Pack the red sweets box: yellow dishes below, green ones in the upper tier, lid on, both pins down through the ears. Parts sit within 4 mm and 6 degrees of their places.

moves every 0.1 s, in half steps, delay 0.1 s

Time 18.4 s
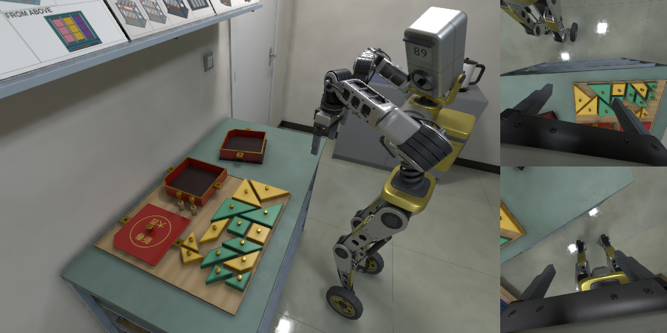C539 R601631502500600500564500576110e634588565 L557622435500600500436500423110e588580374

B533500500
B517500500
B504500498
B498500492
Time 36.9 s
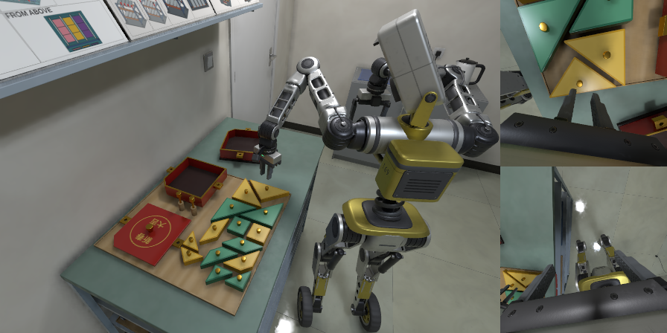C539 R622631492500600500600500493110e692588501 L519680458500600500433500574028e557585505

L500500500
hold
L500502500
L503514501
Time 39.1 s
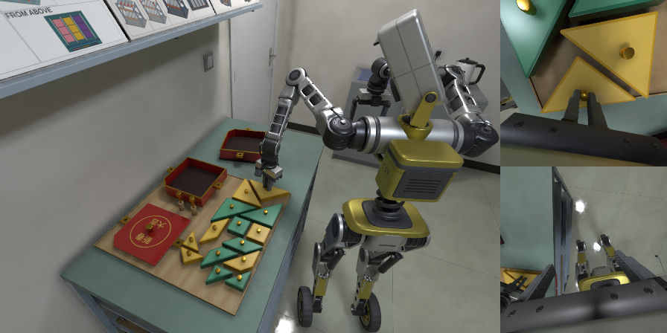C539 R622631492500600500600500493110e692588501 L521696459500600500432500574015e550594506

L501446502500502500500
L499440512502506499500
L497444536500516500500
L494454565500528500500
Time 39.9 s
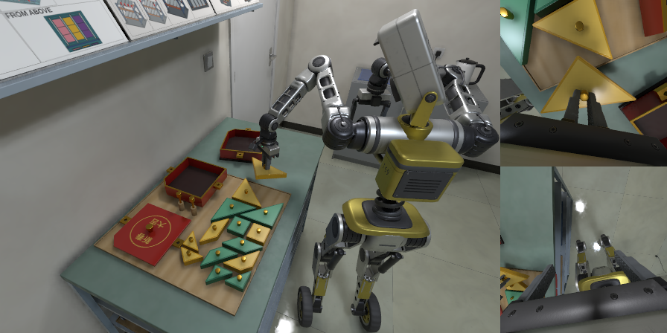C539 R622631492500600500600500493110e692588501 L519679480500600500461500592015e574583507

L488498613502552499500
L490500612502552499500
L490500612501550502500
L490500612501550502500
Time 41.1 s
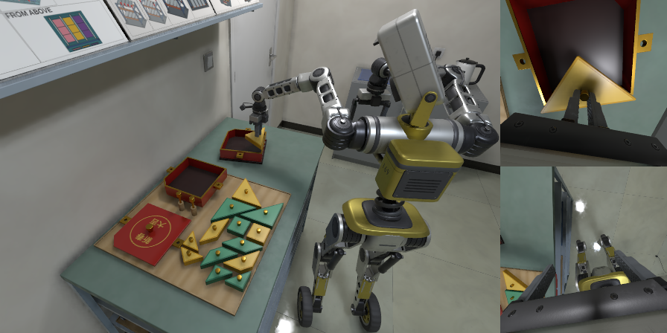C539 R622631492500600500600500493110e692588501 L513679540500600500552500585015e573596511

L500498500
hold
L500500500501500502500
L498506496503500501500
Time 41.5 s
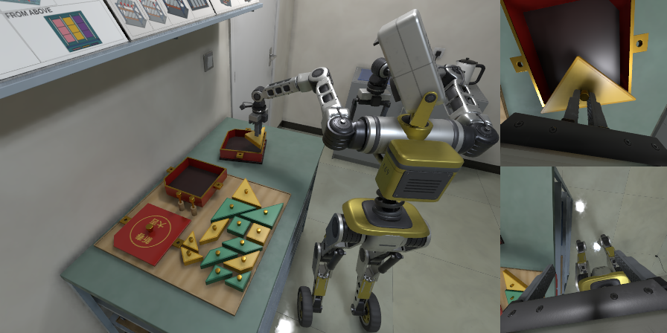C539 R622631492500600500600500493110e692588501 L513679541500600500553500585015e573596511

L497514490504500503500
L495518491
L499520498
L501532502e492512502
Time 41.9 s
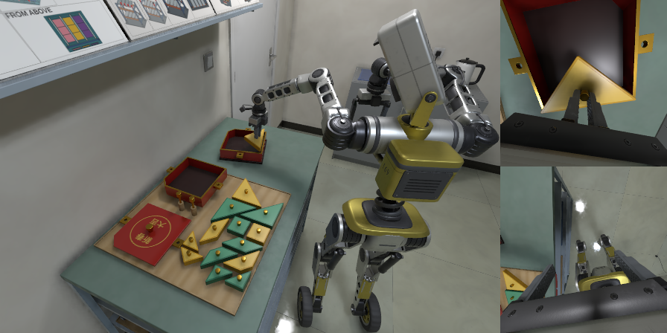C539 R622631492500600500600500493110e692588501 L512682539499600501553499585015e573597512

L502544499
L501544497
L502534499
L504526500
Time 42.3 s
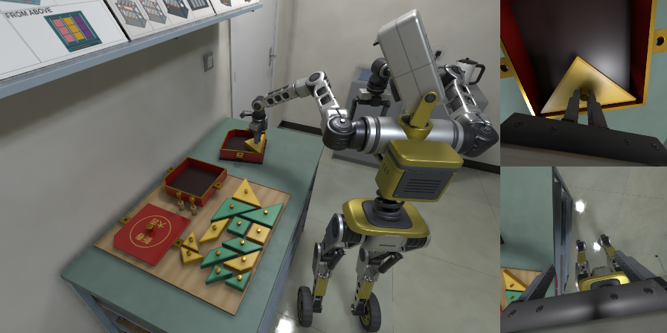C539 R622631492500600500600500493110e692588501 L513691539499600501553500585015e571601512

L504520500
L502512499
hold
hold
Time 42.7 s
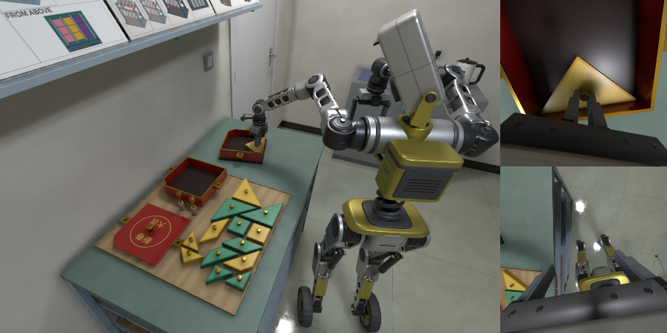C539 R622631492500600500600500493110e692588501 L513694539499600501553500585015e571603513

L500502500502500499510
L500502500502500499506
hold
hold
L500490500
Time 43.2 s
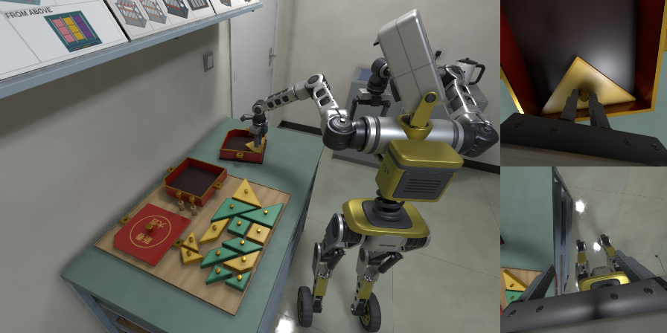C539 R622631492500600500600500493110e692588501 L513694539499600502553499585021e571603513

L500474500
L500460500
L500454500
L498458488500490500500
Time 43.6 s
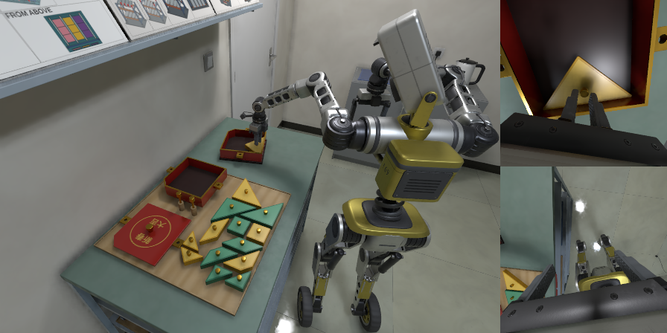C539 R622631492500600500600500493110e692588501 L513688539499600502553499585021e572599512

L495466464498474501500
L489478438497454499504
L486488414499436498500
L482498398499424498503
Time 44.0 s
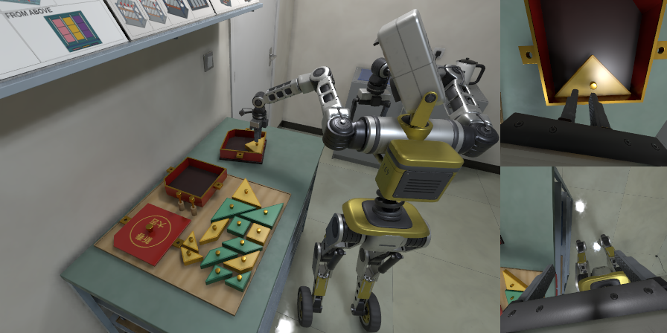C539 R622631492500600500600500493110e692588501 L512682530499600501530499595025e574594511

L482500394500422500500
L482500394500422500500
L482500394499422498500e472486495
L482500394499422498500
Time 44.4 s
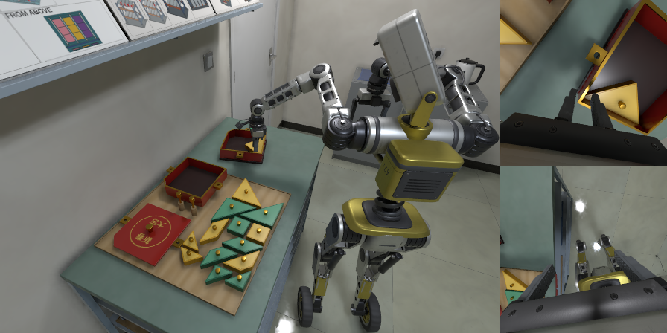C539 R622631492500600500600500493110e692588501 L508681507499600501473499596027e570591510

L482500394499422498500
L482500394497422499500
L483500396498422501500
L485502395500424500500
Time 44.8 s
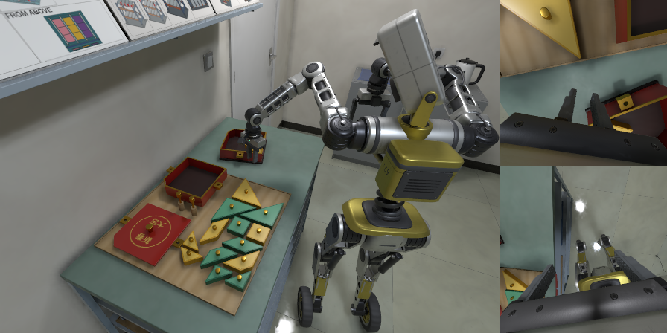C539 R622631492500600500600500493110e692588501 L504681485499600500424500565027e561590508

L484500393499424498500
L482500398499426498500
L485500408500432500500
L488500427500446500500
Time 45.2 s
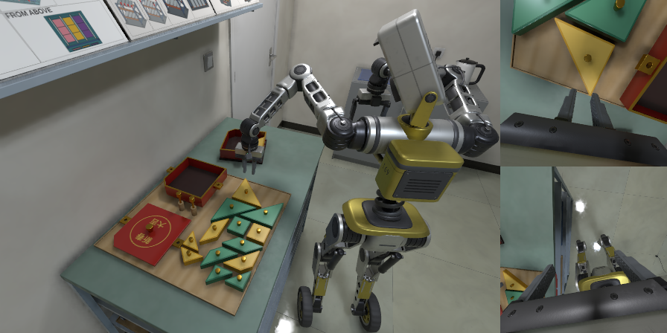C539 R622631492500600500600500493110e692588501 L501682463500600500401500515027e546592504

L492500452500464500500
L496500475500482500500
hold
hold
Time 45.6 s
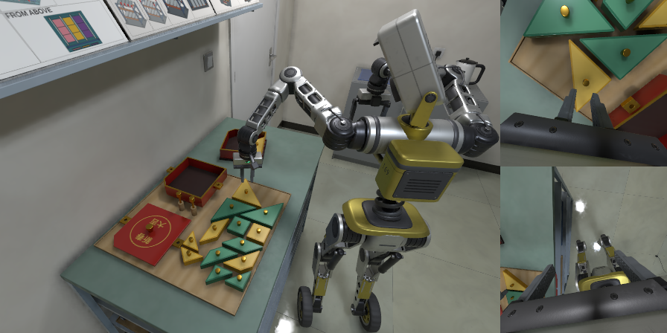C539 R622631492500600500600500493110e692588501 L499681454500600501400500492027e541593502

L500500500498500501500
hold
hold
L496514500
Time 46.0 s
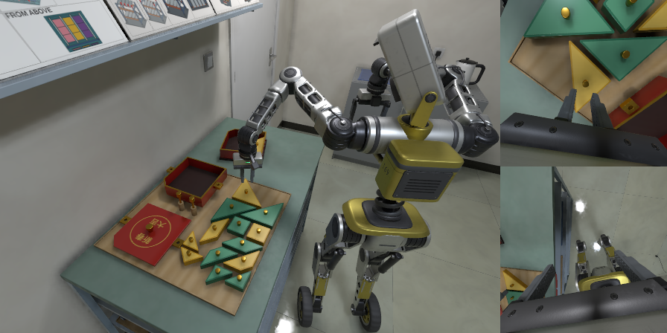C539 R622631492500600500600500493110e692588501 L499681453500600500400500491027e541593502

L493528499
L493540499
L495544498
L496544500
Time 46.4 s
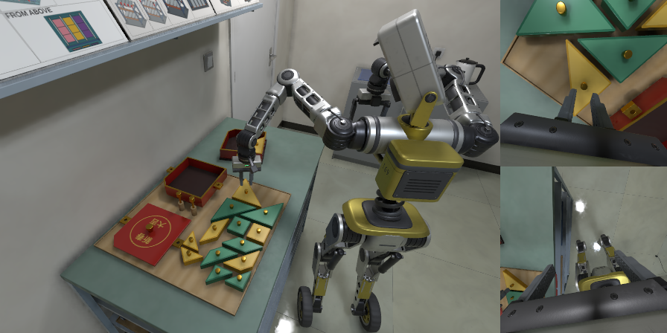C539 R622631492500600500600500493110e692588501 L498688453500600500400500492027e537597501

L497538499e482512492
L500530500
L500520500
L502510499
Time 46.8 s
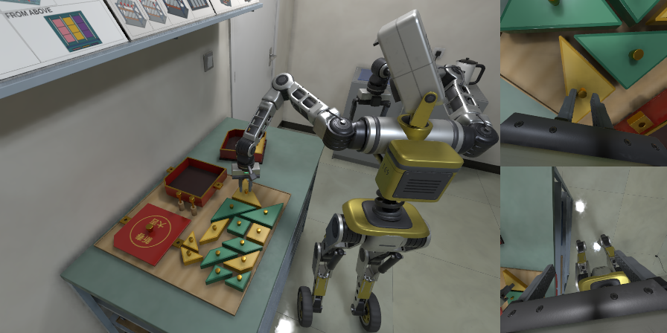C539 R622631492500600500600500493110e692588501 L498695453500600500400500492027e534599500

L500504500
hold
L500500500500500500473
hold
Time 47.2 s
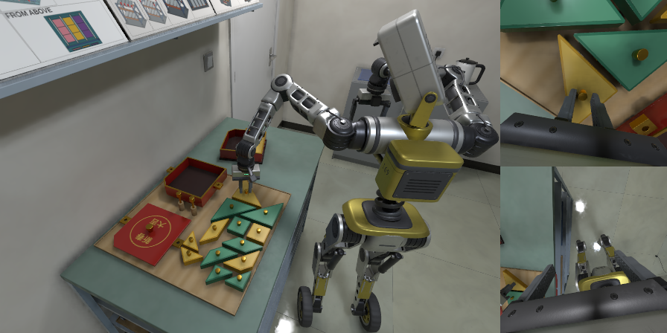C539 R622631492500600500600500493110e692588501 L498696453500600500400500492025e534599500

hold
hold
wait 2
L500482500
L500464500
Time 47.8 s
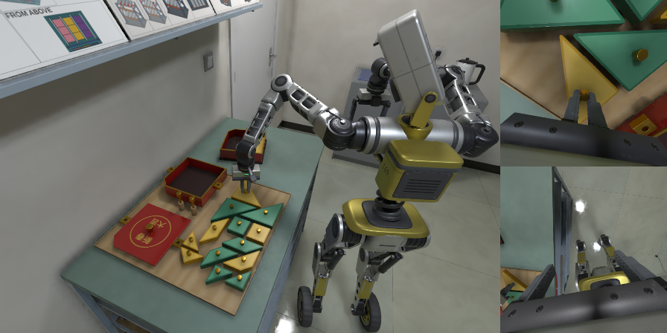C539 R621631492500600500600500493110e692588501 L498695453500600500400500492015e535599500

L500450500
L500444504500502500500
L500448516500514500500
L500458534500528500500
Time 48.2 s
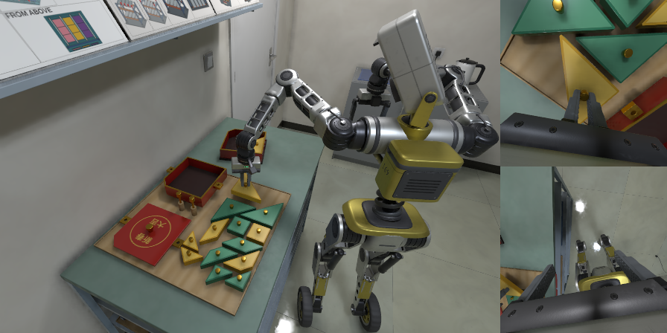C539 R622631492500600500600500493110e692588501 L498684455500600500400500496015e540594501

L498470560500548500500
L497478579500564500500
L498488590500574500500
L496496590500574500500
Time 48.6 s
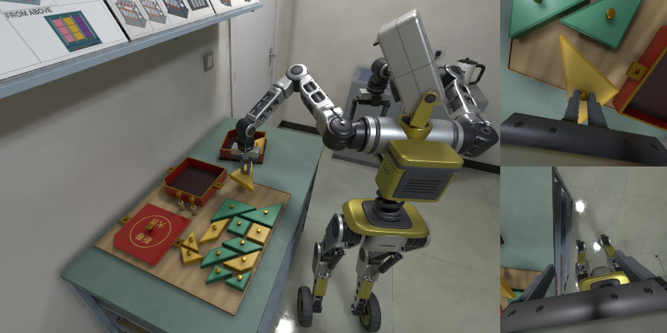C539 R622631492500600500600500493110e692588501 L497679470500600500408500538015e551591505

L496500590500574500500
L496498590502574499500
L496498590502574499500
L496500590500574500500
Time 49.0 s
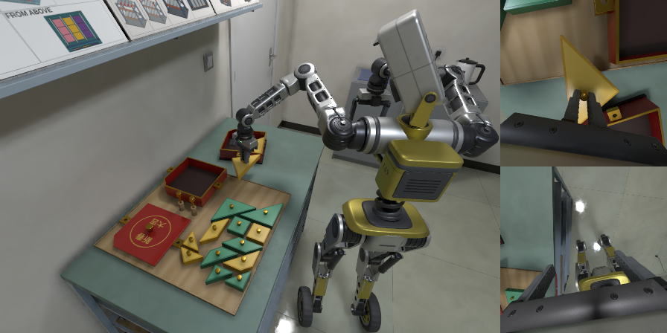C539 R622631492500600500600500493110e692588501 L496679489500600500442500581015e558591508

L496500590500574500500
L496498590500574500500
L496498590501574502500
L498500590501574502500e501504502
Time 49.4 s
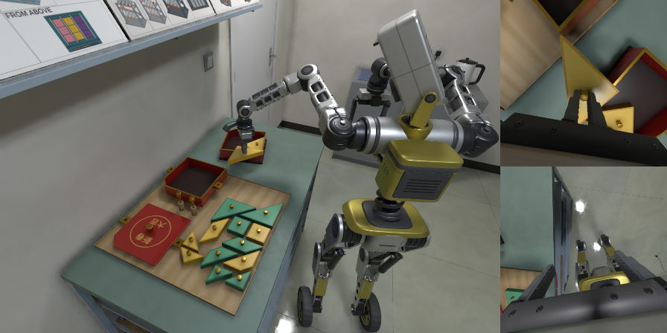C539 R622631492500600500600500493110e692588501 L495679509500600499493501600015e561593509

L499500582502568499500
L498498572502558499500
L498498551500542500500
L499500532501526502500
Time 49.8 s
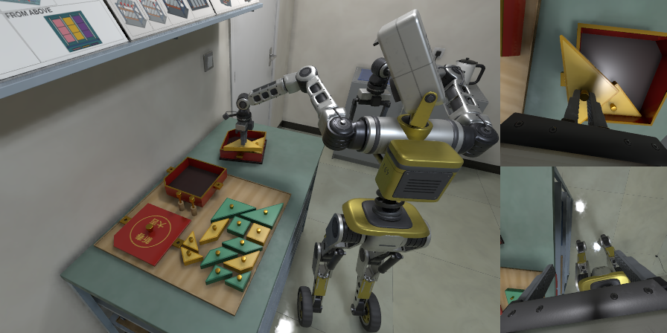C539 R622631492500600500600500493110e692588501 L495679524500600499536500593015e559595509

L499500514503512501500
L500498504
L500498500500500500500
L500498500
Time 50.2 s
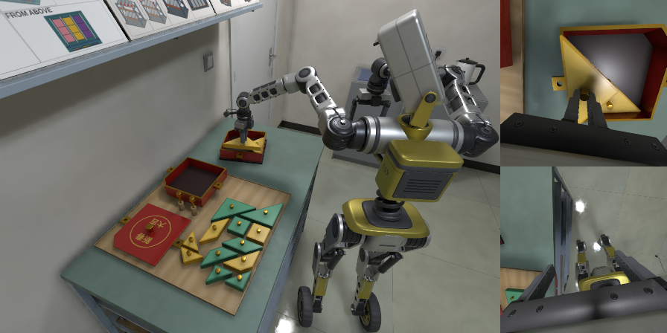C539 R622631492500600500600500493110e692588501 L495679526500600500541500591015e559595509

hold
L500500500
L499508498501500502500
L498518496504500503500
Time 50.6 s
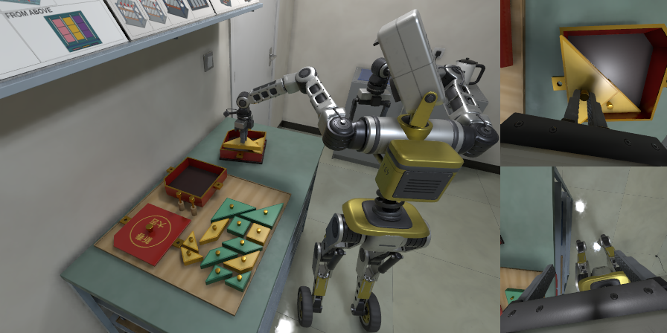C539 R622631492500600500600500493110e692588501 L495680526499600500541500591015e559595509

L499526498504502503500
L500530500
L500536500
L500540500
